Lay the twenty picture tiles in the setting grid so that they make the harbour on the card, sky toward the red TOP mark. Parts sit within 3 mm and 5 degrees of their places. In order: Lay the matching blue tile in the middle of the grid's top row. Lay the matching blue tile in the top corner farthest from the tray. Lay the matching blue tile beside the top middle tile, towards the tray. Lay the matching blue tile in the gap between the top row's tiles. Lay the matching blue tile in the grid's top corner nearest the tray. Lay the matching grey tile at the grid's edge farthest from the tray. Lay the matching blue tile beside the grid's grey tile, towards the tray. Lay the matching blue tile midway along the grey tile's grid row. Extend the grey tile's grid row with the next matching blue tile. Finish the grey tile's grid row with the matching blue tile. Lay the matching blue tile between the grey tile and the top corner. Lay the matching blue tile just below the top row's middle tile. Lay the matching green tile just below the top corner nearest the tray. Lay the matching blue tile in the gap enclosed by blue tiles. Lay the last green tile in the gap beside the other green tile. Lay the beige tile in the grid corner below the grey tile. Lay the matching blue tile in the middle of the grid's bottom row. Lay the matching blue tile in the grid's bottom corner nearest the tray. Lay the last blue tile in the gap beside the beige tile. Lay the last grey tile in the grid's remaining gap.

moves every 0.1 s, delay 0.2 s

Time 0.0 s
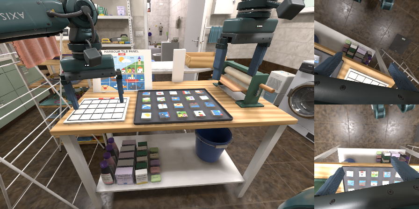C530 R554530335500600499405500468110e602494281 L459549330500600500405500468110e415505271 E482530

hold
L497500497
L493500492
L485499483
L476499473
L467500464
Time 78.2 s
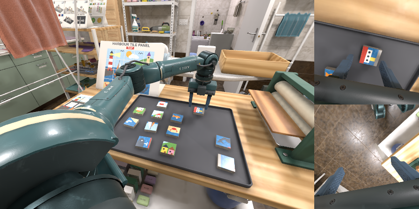C534 R623528219499600500434500575110e592493153 L550592377500600500594500467062e482544348 E549534

hold
hold
L499506500
L499512500500500501492
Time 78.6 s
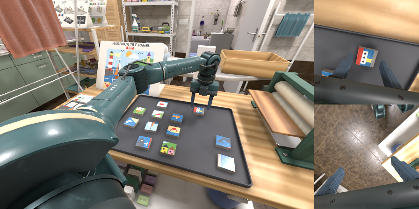C534 R623528219499600500434500575110e592493153 L551592377500600500594500466062e483544348 E549534

L499514500
L500511500
L500506500
hold
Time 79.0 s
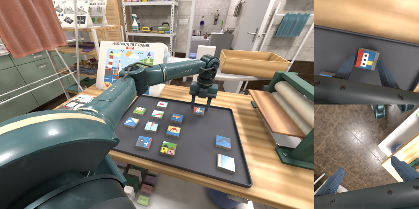C534 R623528219499600500434500575110e592493153 L551597377499600500594501466054e483546347 E549534

hold
L500500500500500500481
hold
hold
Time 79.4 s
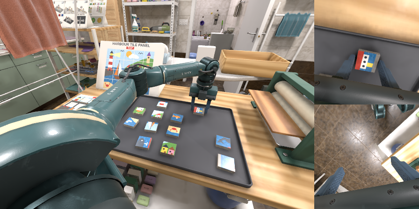C534 R623528219499600500434500575110e592493153 L551597377499600500594501466049e483546347 E549534

hold
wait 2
L497490499500499500500
L492481499500497500500
L475476498500490500500
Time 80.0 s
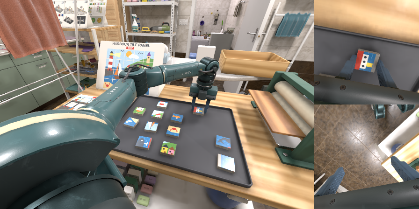C534 R623528219499600500434500575110e592493153 L551597377499600500594501467047e482545348 E549534

L456477496500484500500
L440483495500479500500
L432490493499476500500
L429497493499474500500
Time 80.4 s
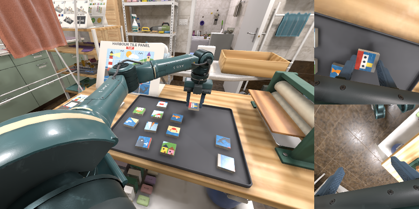C534 R623528219499600500434500575110e592493153 L538588376500600501599500483047e465543349 E549534

L428499493499474501500
L430500493499474501500
L430500493499474500500
L429500494500474500500
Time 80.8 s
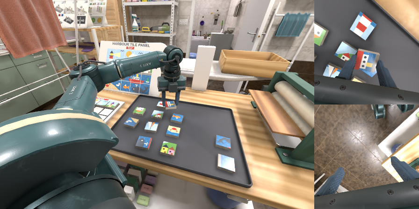C534 R623528219499600500434499575110e592493153 L508586373500600501598500520047e437543343 E549534

L429500494500474500500
L430501493499475501500
L430501493499475501500e457501459
L430501494499474500500e461504457
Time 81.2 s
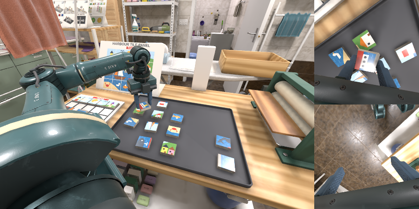C534 R623528219499600500434499575110e592493153 L478586370500600501583499555047e413542327 E549534

L431503494500474500500e467504455
L431505494500475500500e472501456
L433507494500476500500e478501459
L444507495500480500500e484500467
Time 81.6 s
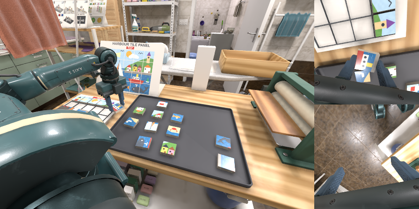C534 R623528219499600500434500575110e592493153 L448587367500600500557500582047e399543308 E549534

L455506496500484501500e490500476
L471503498500489501500e496501486
L484501499500494500500
L493500500
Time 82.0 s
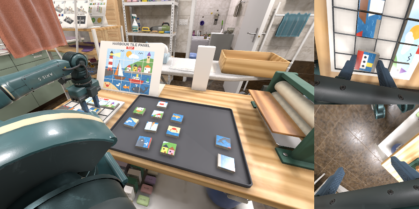C534 R623528219499600500434500575110e592493153 L426590365500600500532500595047e394544297 E549534

hold
hold
hold
hold
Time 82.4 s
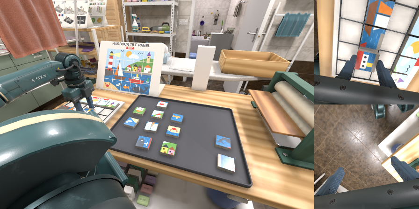C534 R623528219499600500434500575110e592493153 L423590365500600500529500596047e394544296 E549534

hold
L501500500
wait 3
L501504500499500501500
L501509501
L500511501
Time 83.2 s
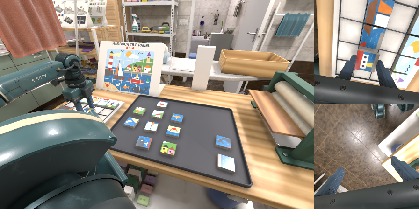C534 R623528219499600500434500575110e592493153 L423590365500600500529500596047e394544297 E549534

L499510500
L500507500
L500505500500500500510
L500502500500500500507
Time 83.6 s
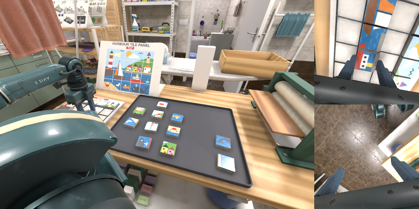C534 R623528219499600500434500575110e592493153 L423594365499600499529501596047e394544297 E549534

hold
hold
hold
hold
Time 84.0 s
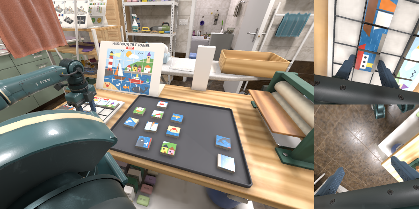C534 R623528219499600500434500575110e592493153 L423595365499600499529501596054e394544297 E549534

L500493500
L501486499500500500508
L506483497500502500500
L515485494500505500500e501501503
L529487487500511500500e502503505
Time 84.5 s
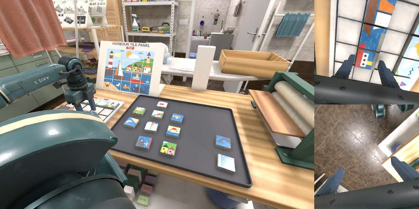C534 R623528219499600500434500575110e592493153 L424592365499600499529501596060e394543297 E549534

L542490481500516500500e503502508
L553495477500519500500e505500513
L559498474500521500500e508500519
L561500473499523500500e511500526
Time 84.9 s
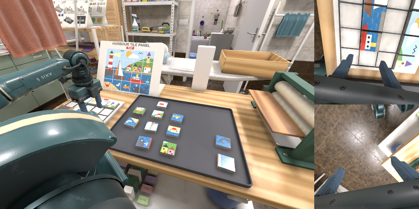C534 R623528219499600500434500575110e592493153 L438586359499600500546500589062e395544300 E549534

L562500472499523499500e516499532
L563500473499523499500e522499539
L563500474500523499500
L563501475500523500500
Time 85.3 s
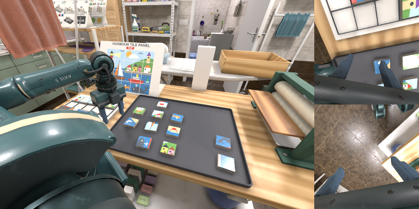C534 R623528219499600500434500575110e592493153 L464586347499600500573501569062e402544313 E549534

L564501474499523500500
L564500473499523499500
L563500472500523499500
L563500471500523499500
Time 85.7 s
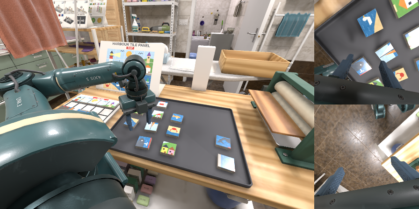C534 R623528219499600500434500575110e592493153 L492586336499600500591501540062e421543334 E549534

Re500500500 L562500471500522499500e572497530
L562502471499523499500e573497522
L562504473500523499500e576498513
L563508473500523499500e574500506
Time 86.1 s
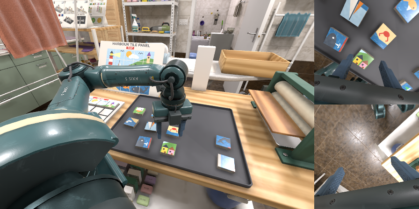C534 R623528219499600500434500575110e592493153 L518586324499600500600501508062e452542348 E549534

L561510474500522499500
L552511478500519499500
L542510483500515499500
L527506490500509499500
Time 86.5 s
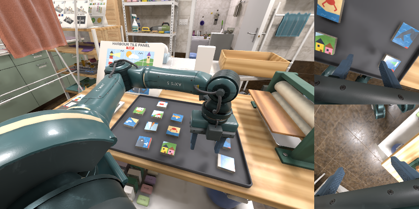C534 R623528219499600500434500575110e592493153 L544590312499600500597501474062e482543348 E549534

L515502495500505499500
L506500499
hold
L500500501500500500500
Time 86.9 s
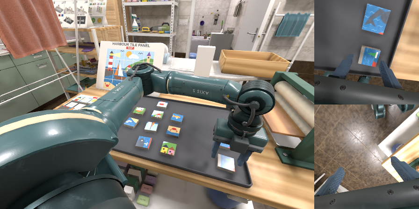C534 R623528219499600500434500575110e592493153 L554592308500600500593500463062e490544346 E549534

hold
L500501501
L502506501500499500500
L503512502500499500492
L502514501
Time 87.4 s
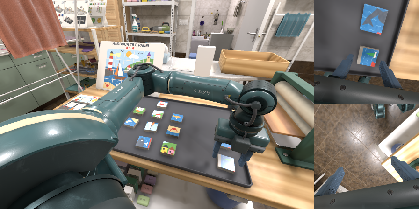C534 R623528219499600500434500575110e592493153 L555593308500600500593500463062e490544346 E549534

L500511500
L500506500
hold
hold
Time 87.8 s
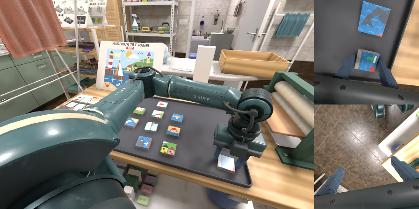C534 R623528219499600500434500575110e592493153 L555598309500600500593500463054e490546346 E549534

L500500500500500500481
hold
hold
hold
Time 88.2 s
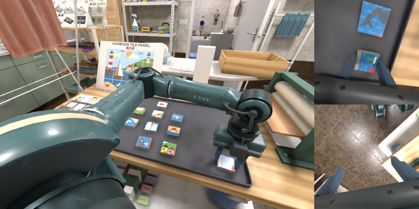C534 R623528219499600500434500575110e592493153 L555598309500600500593500463048e490546346 E549534

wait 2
L498490501
L493481503500502500500
L479476509500508500500
L463477516500514500500
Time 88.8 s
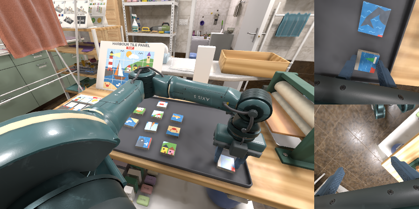C534 R623528219499600500434500575110e592493153 L555595309500600500593500463047e489545346 E549534

L451483522500517500500
L445491524500519501500
L441497526500521501500
L442500525500521501500
